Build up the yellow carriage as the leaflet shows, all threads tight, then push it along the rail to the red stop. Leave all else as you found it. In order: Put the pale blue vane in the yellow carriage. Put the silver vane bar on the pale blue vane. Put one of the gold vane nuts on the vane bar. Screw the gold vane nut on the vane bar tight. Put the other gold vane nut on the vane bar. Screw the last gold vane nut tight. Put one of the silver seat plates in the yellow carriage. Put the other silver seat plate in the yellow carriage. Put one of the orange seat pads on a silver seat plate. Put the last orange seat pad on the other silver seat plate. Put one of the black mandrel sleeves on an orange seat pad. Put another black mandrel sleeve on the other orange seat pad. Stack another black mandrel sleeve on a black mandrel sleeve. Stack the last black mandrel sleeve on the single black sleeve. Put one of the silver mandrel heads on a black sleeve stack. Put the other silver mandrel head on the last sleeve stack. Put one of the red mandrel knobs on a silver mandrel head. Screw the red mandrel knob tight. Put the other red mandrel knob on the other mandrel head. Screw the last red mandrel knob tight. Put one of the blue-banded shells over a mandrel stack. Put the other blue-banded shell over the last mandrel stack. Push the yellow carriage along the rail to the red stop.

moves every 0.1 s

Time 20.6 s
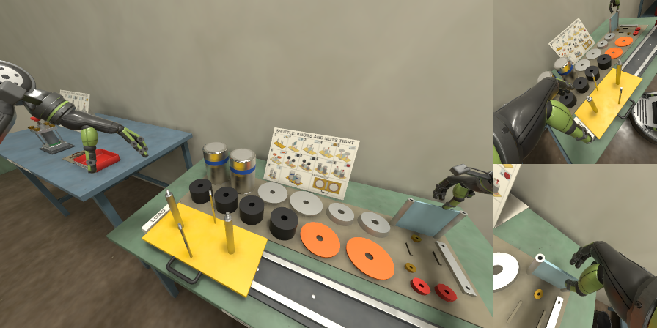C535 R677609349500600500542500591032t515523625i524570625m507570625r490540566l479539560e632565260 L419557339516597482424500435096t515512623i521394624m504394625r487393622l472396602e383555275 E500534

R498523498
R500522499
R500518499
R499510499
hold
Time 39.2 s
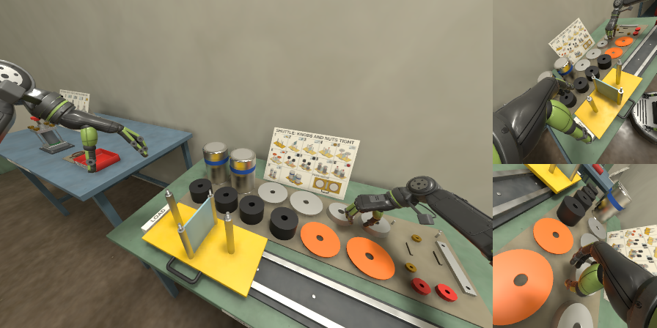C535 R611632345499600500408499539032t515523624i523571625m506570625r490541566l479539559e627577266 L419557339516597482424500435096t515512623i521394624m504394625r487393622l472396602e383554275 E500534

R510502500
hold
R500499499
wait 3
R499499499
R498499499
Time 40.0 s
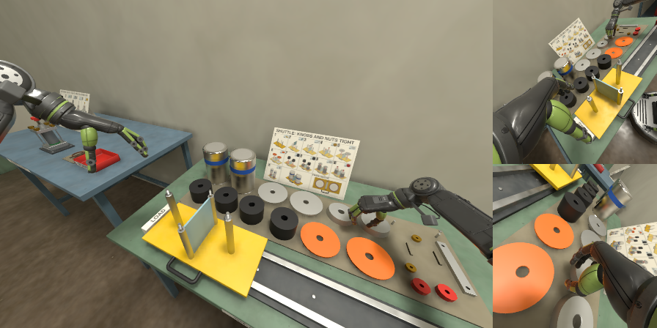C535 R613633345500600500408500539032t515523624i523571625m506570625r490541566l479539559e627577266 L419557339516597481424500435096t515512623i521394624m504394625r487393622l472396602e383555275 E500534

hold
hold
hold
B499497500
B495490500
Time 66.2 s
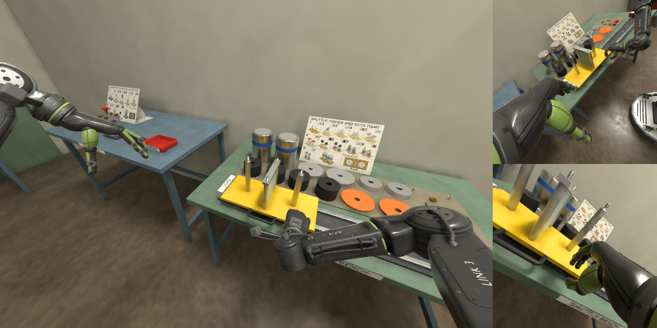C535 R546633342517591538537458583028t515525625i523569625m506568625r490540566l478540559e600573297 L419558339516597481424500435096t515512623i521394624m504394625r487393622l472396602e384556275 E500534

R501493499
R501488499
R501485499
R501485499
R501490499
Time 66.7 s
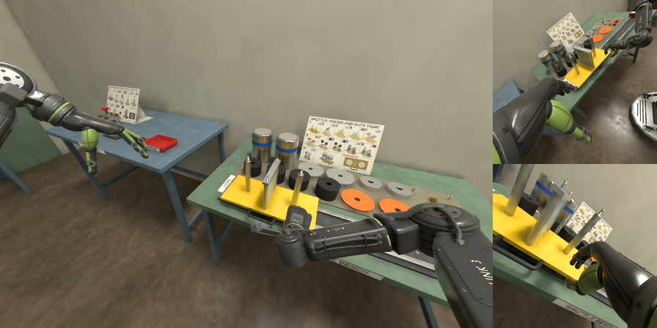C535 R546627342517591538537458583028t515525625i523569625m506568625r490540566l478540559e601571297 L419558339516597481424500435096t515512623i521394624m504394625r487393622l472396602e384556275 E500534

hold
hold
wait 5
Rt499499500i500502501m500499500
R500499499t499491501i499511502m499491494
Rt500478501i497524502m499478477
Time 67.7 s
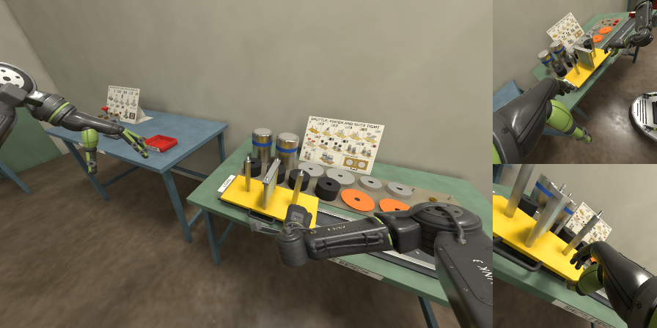C535 R545627342517591538537458583033t515521625i523575627m506563622r490540566l478540559e601571297 L419558339516597481424500435096t515512623i521394624m504394625r487393622l472396602e384556275 E500534

Rt500468500i495528500m500477461
Rt501474498i494523497m501487460
Rt500481497i494515496m501496472
hold
Rm500499495
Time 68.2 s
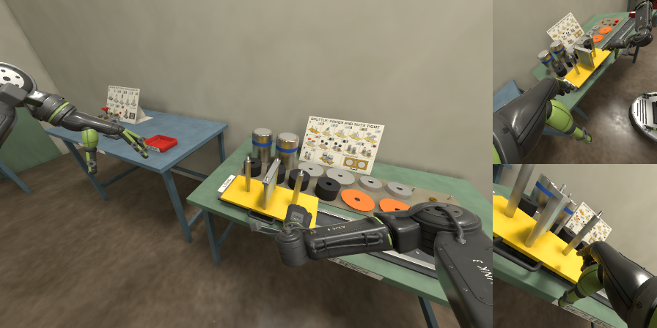C535 R545627342517591538537458583071t515488623i515604624m506544576r490540566l478540559e601571297 L419558339516597481424500435096t515512623i521394624m504394625r487393622l472396602e384556275 E500534

Ri500503499
R507500500t500512501i500488501
R518501500498499501500t500517501i500488501
R530502500497497501500i500487501e527489482
R540502501496497501500t500512500i500488500e537484474
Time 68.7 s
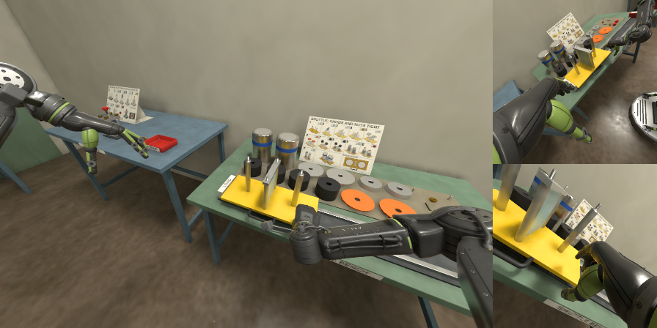C535 R555628342516592536535461585049t515504624i515591625m506543575r490540566l478540559e608569293 L419558339516597481424500435096t515512623i521394624m504394625r487393622l472396602e384556275 E500534

R547503501495496502500t500514500i500487500e540486465
R552503501495496502500t500513500i500489500e541487458
R555503500495496502500t500504500i500499500e538486454
R555503501495496502500t501511499i501490499m500500498r500500499l501500499e531487455
R555504501494496501500t500502500i500496500m500500499r500500501l501500501e525489457
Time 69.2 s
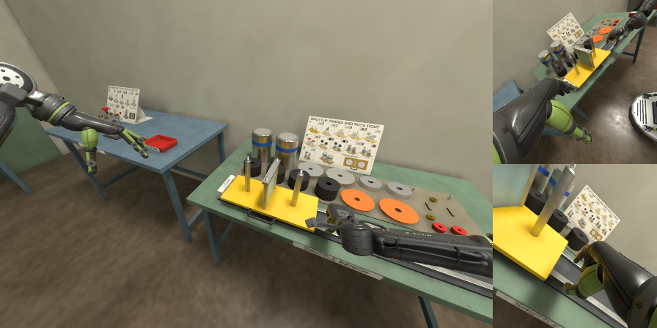C535 R583631343510596526530472591027t515518624i515577625m506544574r490540565l479540559e628561270 L419558339516597482424500435096t515512623i521394624m504394625r487393622l472396602e383556275 E500534

R554504501494496501500t500502500
R554503502495496502500t500507499i500491499m500500499r500500499l500499500
R554503501495496502500t500499500i499500500m500500501r500501500l500499500
R554503501495496502500i500501500
R554503501495495502500r500500501
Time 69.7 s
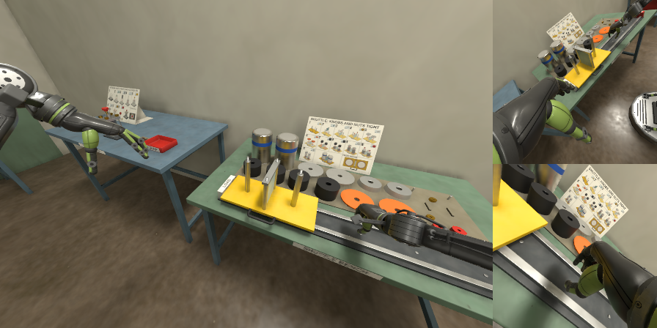C534 R612634344505599516523483596024t515520624i515574625m506543574r490541566l479539559e636558251 L419558339516597482424500435096t515512623i521394624m504394625r487393622l472396602e383556275 E500534

R554504501494495501500
R554504501494496501500
R552503501495496501500l500501500
R550503501495496501500
R547502502495496501500
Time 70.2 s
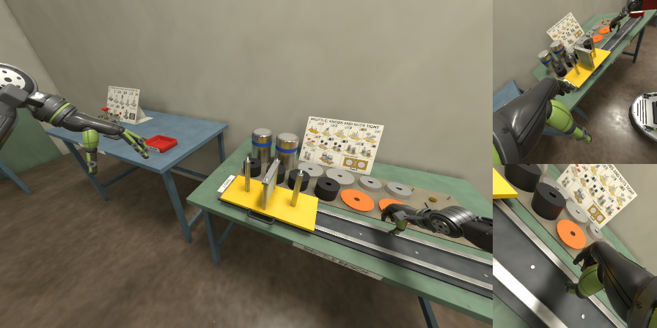C535 R641637345502600506516494599026t515518624i515575625m506543574r490540567l479539560e636557249 L419558339516597482424500435096t515512623i521394624m504394625r487393622l472396602e383556275 E500534

R543503501496497501500
R537503500496497501500
R527501500497497501500
R517500500
R508500499
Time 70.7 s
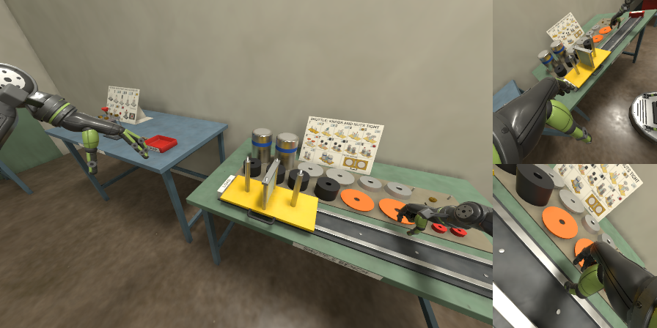C535 R657638345499600500512500599026t515518624i515575625m506543574r490540567l479539560e634560255 L419558339516597481424500435096t515512623i521394624m504394625r487393622l472396602e383556275 E500534

hold
hold
hold
hold
R499498499
R498497499
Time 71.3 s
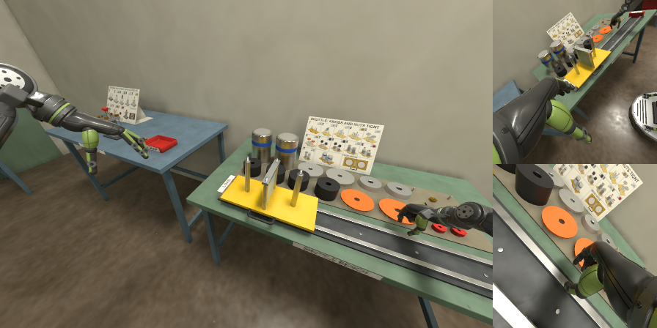C535 R657638345500600500512500599026t515518624i515575625m506543574r490540567l479539560e634560255 L419558339516597481424500435096t515512623i521394624m504394625r487393622l472396602e383556275 E500534

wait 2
R499499499
hold
B501499500
B504493500
B508485500
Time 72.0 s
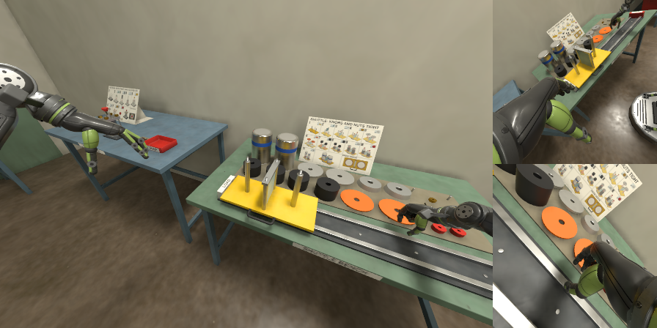C534 R657637345500600501512499599026t515518624i515575625m506543574r490540567l479539560e635560256 L419559339516597482424500435096t515512623i521394624m504394625r487393622l472396602e384556276 E500534

B513476500
B519467500
B523459501
B526453501
B529449500
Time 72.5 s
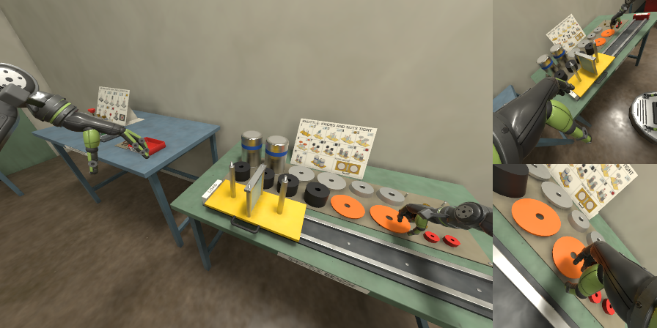C534 R657638345500600500512500599026t515518624i515575625m506543574r490540567l479539560e635560255 L419559339516597482424500435096t515512623i521394624m504394625r487393622l472396602e384556276 E500534

B531446500
B532443501
B532442501
B532443500
B531445500
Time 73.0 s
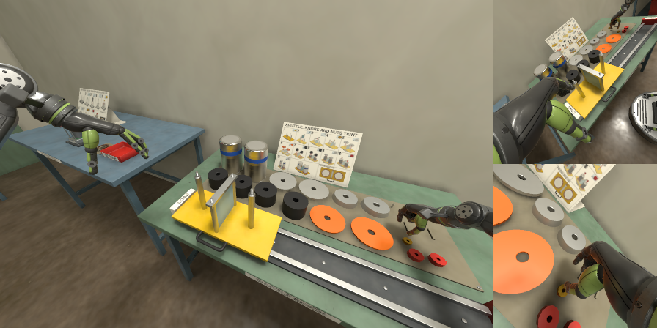C535 R657638345500600500512500599026t515518624i515575625m506543574r490540567l479539560e634560255 L419558339516597481424500435096t515512623i521394624m504394625r487393622l472396602e383556275 E500534

B529449501
B526454501
B523460500
B519467500
B514475500
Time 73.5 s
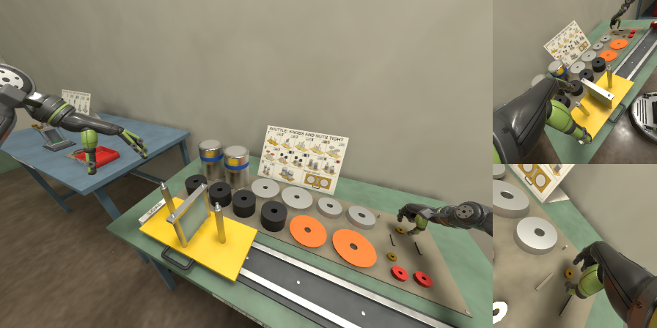C535 R656638344499600500512500599026t515518624i515575625m506543574r490540567l479539560e633559254 L418558338516597481424500435096t515512623i521394624m504394625r487393622l472396602e382556274 E500534

B509484500
B504492500
hold
hold
hold
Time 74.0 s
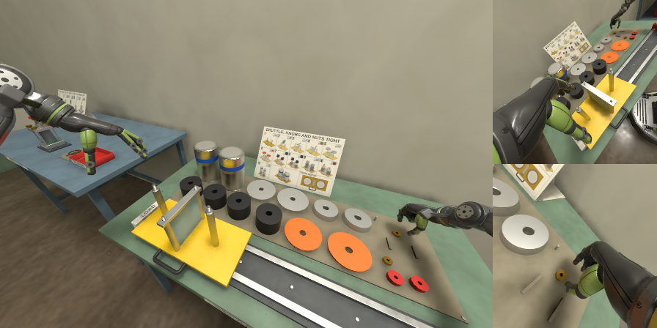C534 R657637345500600501512499599026t515518624i515575625m506543574r490540567l479539560e634559255 L418558339516597482424500435096t515512623i521394624m504394625r487393622l472396602e383556275 E500534

hold
R501501501499500500500
R500499500
hold
hold
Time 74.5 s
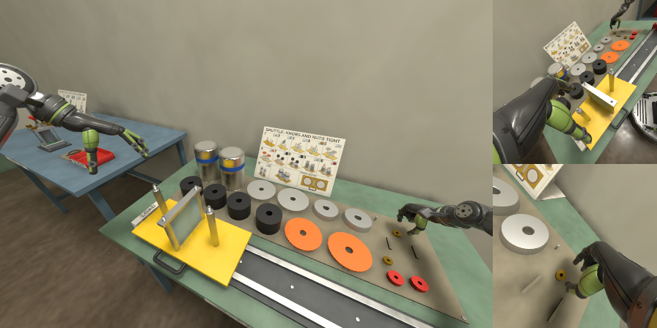C535 R657638345500600500512500599026t515518624i515575625m506543574r490540567l479539560e634560255 L419558339516597481424500435096t515512623i521394624m504394625r487393622l472396602e383556275 E500534

hold
R497505498500499500500
R495512498
R495516498501499500500
R497517498
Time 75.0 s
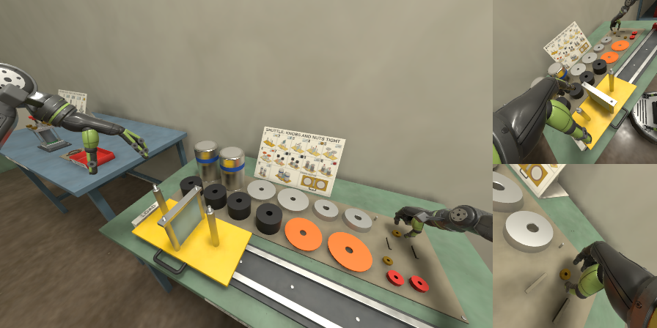C535 R655643344500600500510500599026t515518624i515575625m506543574r490540567l479539560e634561256 L419558339516597481424500435096t515512623i521394624m504394625r487393622l472396602e383556275 E500534

R499515498
R499513499
R499507500
hold
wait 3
R500499498
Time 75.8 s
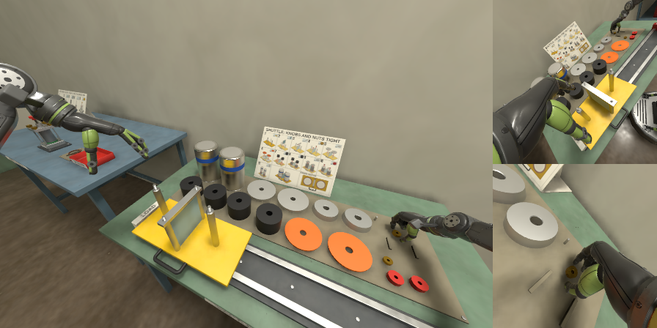C535 R655649344500600500510500599026t515518624i515575625m506543574r490540567l479539560e633564258 L419558339516597482424500435096t515512623i521394624m504394625r487393622l472396602e383556275 E500534

hold
hold
hold
Rt500511500i500489500
hold
Rt500511500i500488500
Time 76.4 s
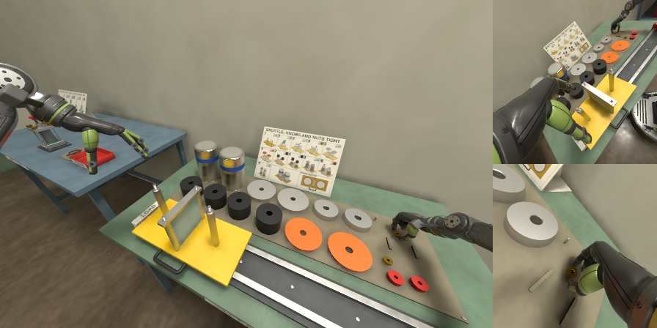C535 R655649344500600500510500599013t515527624i515567626m506543574r490540567l479539560e633564258 L419558339516597481424500435096t515512623i521394624m504394625r487393622l472396602e383556275 E500534

Rt500508500i500494500
Rt500500499i500497499r500500499
Rt501505498i501493497m500500498r500500498l500500498
Rt501509497i502488496m500500497r500500497
Ri501490497r500500497l501500497
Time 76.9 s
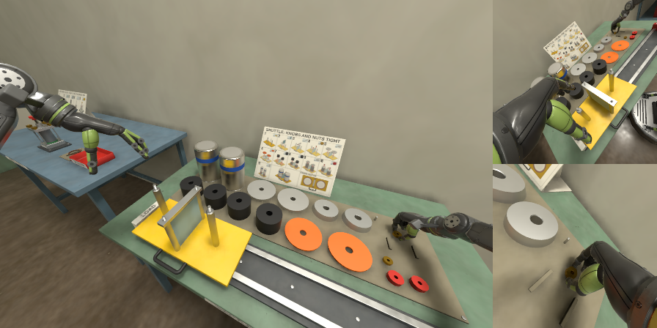C535 R655649344500600500510500599012t515527624i516564625m506544572r490540564l478539558e633564258 L419558339516597481424500435096t515512623i521394624m504394625r487393622l472396602e383556275 E500534

Rt500511498m500500497r500500497
Rm500500497r500500497l501501498
Rm500500497r500500497l500500498
Rt501511497m500500497r500500497l500500498
hold
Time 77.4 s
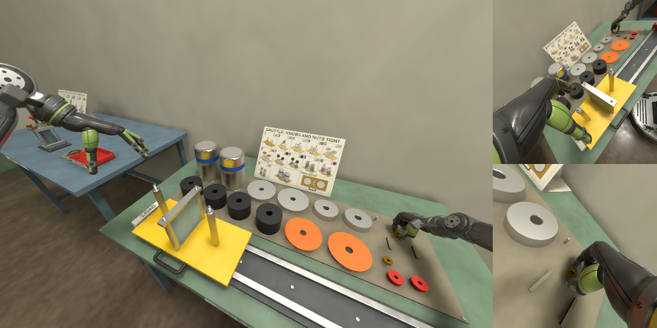C535 R655649344500600500510500599012t515527624i515564625m506544568r490540560l479540555e633564258 L419558339516597481424500435096t515512623i521394624m504394625r487393622l472396602e383556275 E500534

R499493499m500500497r500501497l500501498
R498483499500499499500
R490476498500497499500i502490498m500500497l500501498
R477475497500494500500m500500497r499501498l500501498
R465478496500491500500
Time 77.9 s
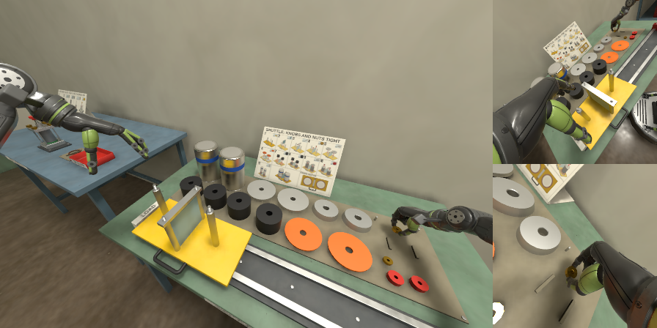C535 R648640343500600500504500600011t515528624i516565626m506544564r490541557l478541552e635560253 L419558339516597481424500435096t515512623i521394624m504394625r487393622l472396602e383556275 E500534

R455481496500488500500
R450482496500487500500t500509498i501489497m500501499r500502499
R448482495500486500500
R448483495500486500500
R448483495500486501500e500494501 Le499500500
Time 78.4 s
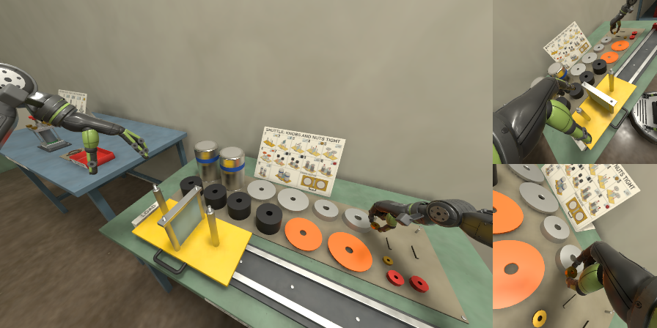C535 R621631341501600501478499598012t515528624i515565625m506545563r490543556l478542551e636558247 L419559339516597481424500435096t515512623i521394624m504394625r487393622l472396602e383556275 E500534

R449483494499486501500
R448483495499487500500
R448484494500487500500
R449483493500486500500
R450483491500486500500
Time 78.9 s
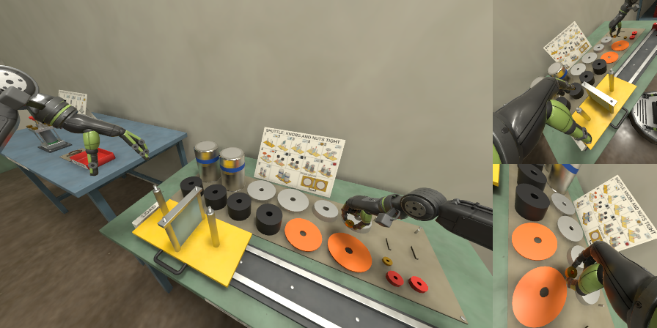C535 R593623338501600500454500589012t515528624i515565625m506545563r490543556l478542551e636556250 L419559339516597481424500435096t515512623i521394624m504394625r487393622l472396602e383557275 E500534

R450483490500487501500
R450484489500487501500
R450484488500487500500
R451484487500487500500
R451484486500487501500e491487522 Le499500500
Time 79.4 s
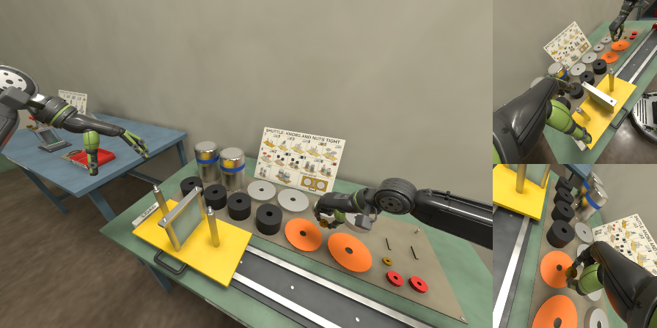C535 R566614332500600501433500575012t515528624i515565625m506545563r490543556l478542551e633555259 L419559339516597481424500435096t515512623i521394624m504394625r487393622l472396602e383556275 E500534

R451485484499487500500e489484525
R452484483500487500500e487488525
R453485481500487500500
R453484480500487501500
R453484479500487501500
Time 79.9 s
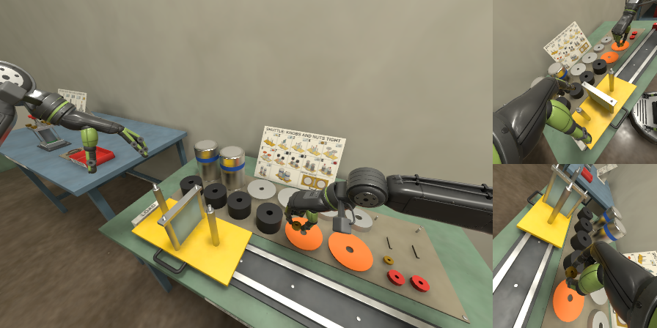C535 R539604323500600501417500556012t515528624i515565625m506545563r490543556l478542551e626547272 L419558339516597481424500435096t515512623i521394624m504394625r487393622l472396602e384555276 E500534

R453485478500488500500
R454485477500488500500
R454485475499487501500e472485529
R454485475499488501500
R454486475500488500500
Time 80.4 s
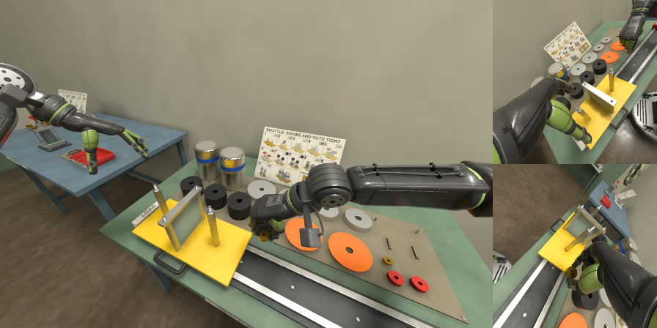C535 R514598310501600500406501535012t515528624i515565625m506545563r490543556l478542551e612540288 L419559339516597482424500435096t515512623i521394624m504394625r487393622l472396602e384556275 E500534

R455486474500487500500
R455485474500487501500
R455485475500488501500e458488522
R456485475500488501500e456485518
R458486476500489501500e457489515
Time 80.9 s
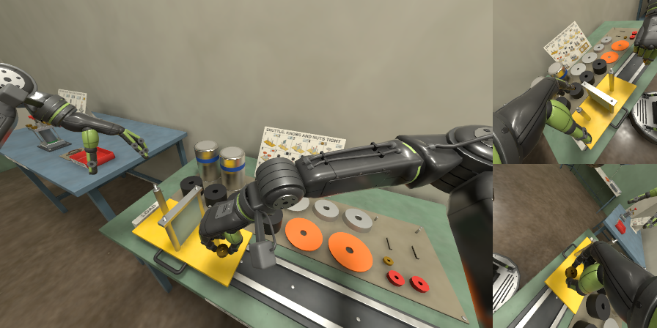C535 R488590297500600500401500512012t515528624i515565625m506545563r490543556l478542551e590533301 L419559339516597481424500435096t515512623i521394624m504394625r487393622l472396602e384556275 E500534

R463487479500490501500e460493512
R471489483500492501500
R479492487500494501500
R487495491500496500500
hold
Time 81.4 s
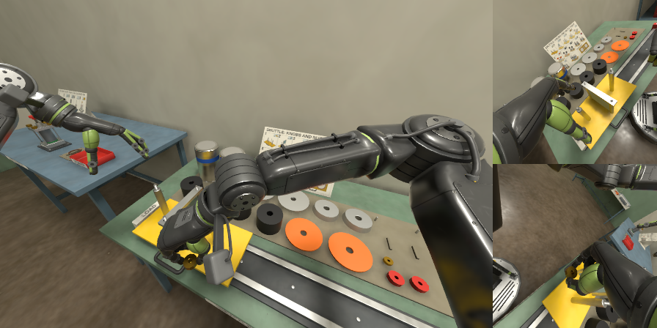C535 R476586290501600500400501500012t515528624i515565625m506545563r490543556l478542551e574530305 L419559339516597481424500435096t515512623i521394624m504394625r487393622l472396602e384556275 E500534

hold
R502499499500500501500
R501499499
B501502498
B502509492
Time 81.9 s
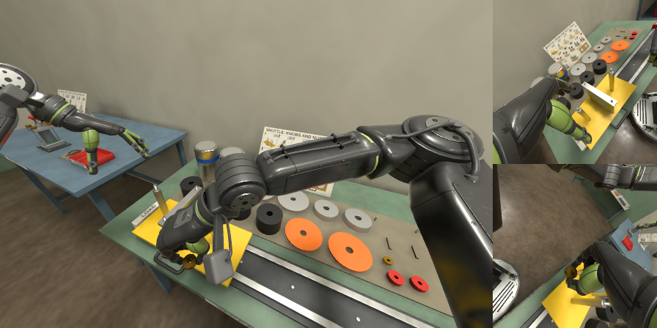C534 R475586290500600500400500500012t515528624i515565625m506545563r490543556l478542551e573530305 L419559339516597482424500435096t515512623i521394624m504394625r487393622l472396602e384556275 E500534

B504518483
B506528474
B509536466
B511543460
B513549455
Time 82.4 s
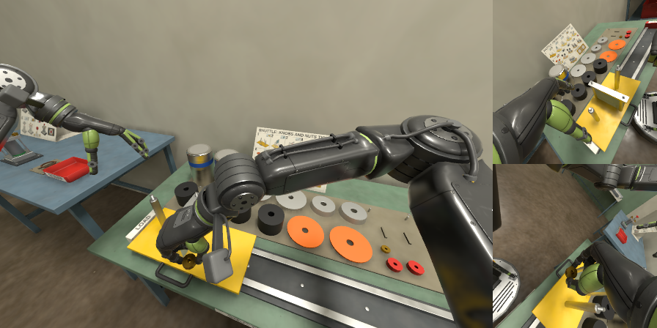C534 R475586290500600500400500500012t515528624i515565625m506545563r490543556l478542551e575531306 L419559339516597482424500435096t515512623i521394624m504394625r487393622l472396602e385556273 E500534

B514553451
B514554449
B514554449
B514553451
B513550454
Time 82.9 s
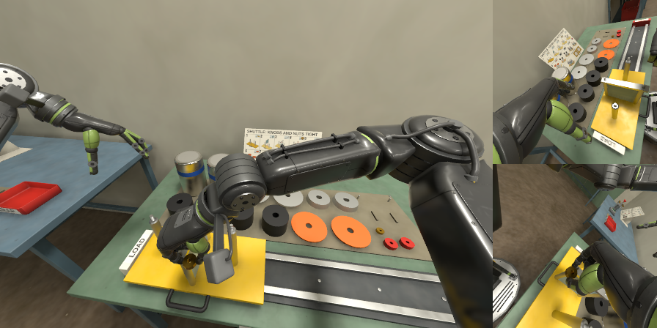C535 R476586290500600500400500500012t515528624i515565625m506545563r490543556l478542551e576531306 L419559339516597481424500435096t515512623i521394624m504394625r487393622l472396602e386556273 E500534

B511544458
B510538464
B508531471
B505522479
B503513488
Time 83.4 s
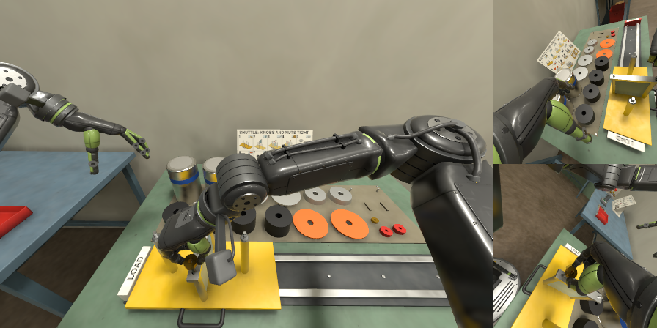C535 R476586290500600500400500500012t515528624i515565625m506545563r490543556l478542551e576530305 L420559339516597481424500436096t515512623i521394624m504394625r487393622l472396602e386556274 E500534

hold
hold
hold
hold
hold
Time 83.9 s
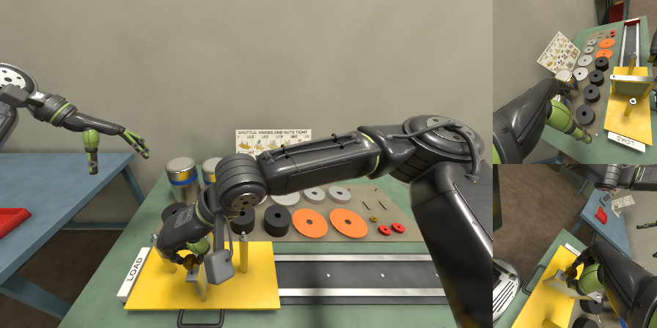C535 R475586290500600500400500500012t515528624i515565625m506545563r490543556l478542551e574530305 L419559339516597482424500435096t515512623i521394624m504394625r487393622l472396602e384556275 E500534

hold
hold
hold
R501504499
R500510500499500501500
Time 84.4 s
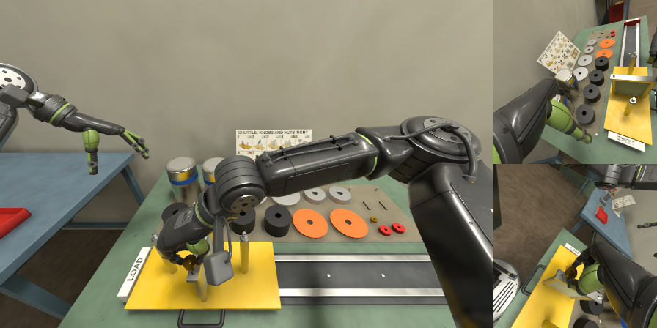C535 R475588290500600500400500500012t515528624i515565625m506545563r490543556l478542551e574531305 L419559339516597482424500435096t515512623i521394624m504394625r487393622l472396602e384556275 E500534

R499512501
R500510501499500501500
R500505500
R501501499
hold
hold
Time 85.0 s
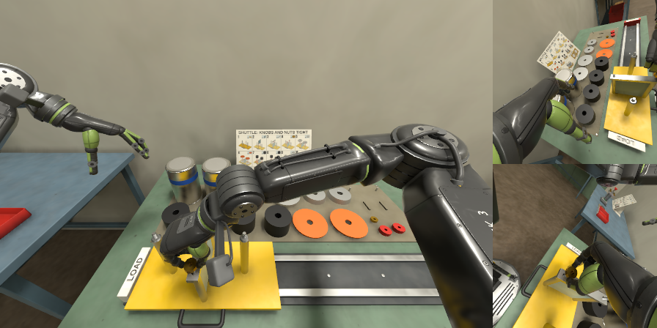C535 R475592291499600499400499500012t515528624i515565625m506545563r490543556l478542551e574534306 L419559339516597482424500435096t515512623i521394624m504394625r487393622l472396602e384556275 E500534

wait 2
L501499499
R502500499
hold
R502499499
hold
R501499499
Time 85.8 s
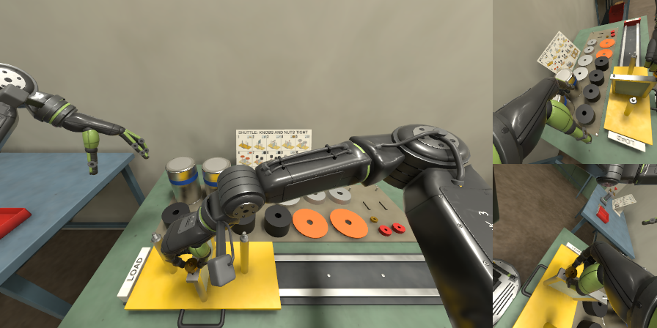C535 R475592291499600499400499500012t515528624i515565625m506545563r490543556l478542551e574535306 L419559339516597481424500435096t515512623i521394624m504394625r487393622l472396602e384556275 E500534

hold
R501500499
R501502499
R502504498
R502505498500500501500
R502505499
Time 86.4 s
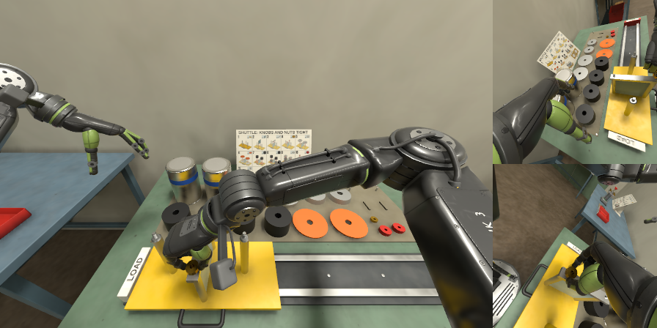C535 R475594290498600498400498500012t515528624i515565625m506545563r490543556l478542551e574536307 L419559339516597481424500435096t515512623i521394624m504394625r487393622l472396602e384556275 E500534

R501505499
R501504499
R501504499
R501504499
R501499499
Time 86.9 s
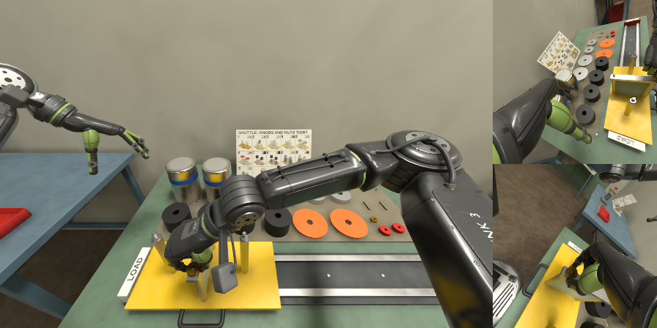C535 R475596291498600498400498500012t515528624i515565625m506545563r490543556l478542551e574537307 L419559339516597482424500435096t515512623i521394624m504394625r487393622l472396602e384556275 E500534

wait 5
Rt501513497i502487497
Rt501503499i501497499m500500501r500500501l500500501
Rt500495500i500505500m500500502r500499502l500499502
Rt497495500i502505500m500500503r500499503
Rt491498500i508502500m500500503l501499502
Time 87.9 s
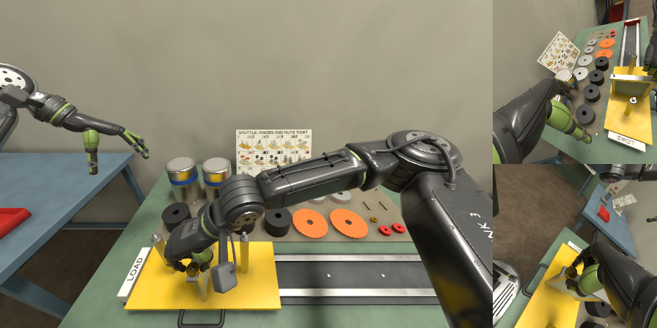C535 R475596291498600498400498500018t514524624i516569625m506545565r490542558l478541553e574537307 L419559339516597481424500435096t515512623i521394624m504394625r487393622l472396602e384556275 E500534

Rt486503500i513497500m500500503r500500502l501500502
Rt485508500i514493500
Rt491509500i509492500r500500501
Rt500510500i501490499m500500501r500500501l500500501
Rt508512499i495488497
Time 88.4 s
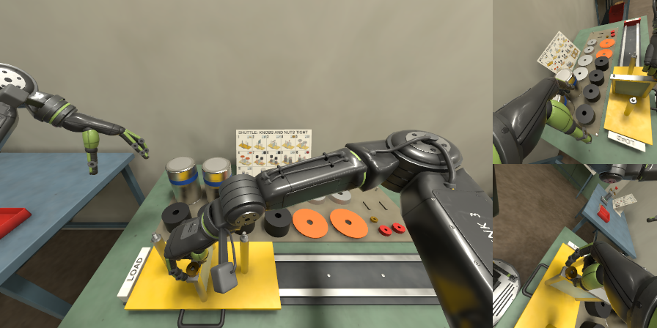C535 R475596290498600498400498500003t500534624i531559625m506545567r490542560l478541555e574537307 L419559339516597481424500435096t515512623i521394624m504394625r487393622l472396602e384556275 E500534

Rt510512498i492487496m500500501r500500501
Rt510507499i493491497
Rt510506499
Rt511506499i494491496m500500501l500500501
Rt512507498i494491496
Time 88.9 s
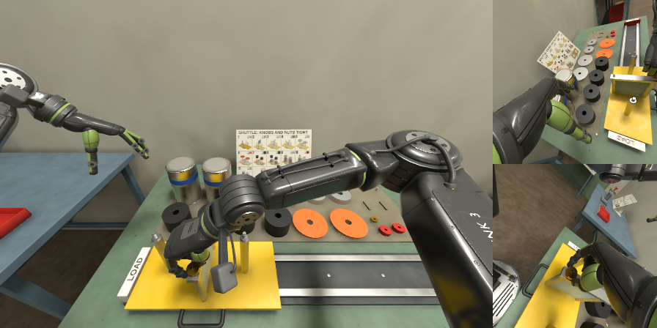C535 R475596290498600498400498500006t503532624i526560626m506545569r490542561l478541556e574537307 L419559339516597482424500435096t515512623i521394624m504394625r487393622l472396602e384556275 E500534

Rt512509498i493491496r500500501
Rt513510497i493490496
Rt512511496i494489496l501500500
Rt511512496i496488496
Rt509513496
